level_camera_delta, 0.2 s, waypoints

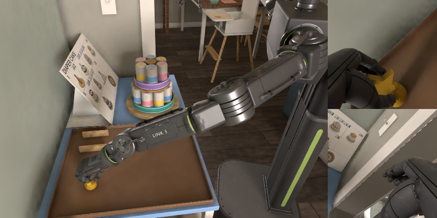R 126 273 1194, -25 97 6, -94 -26 22, 81, tips 13 -10 103, 18 89 104, 3 89 105, -11 90 102, -24 88 86. L -232 608 471, -21 98 -3, 97 21 10, 17, tips 13 -24 104, 20 -54 106, 6 -54 105, -8 -34 56, -18 -32 50. Base. Camera 1447, 0 59 81, 100 0 0

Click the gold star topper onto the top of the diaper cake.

R500500500 L499501501501501500483t502482494i499508497m499508497r500500497l500500498 B500500500
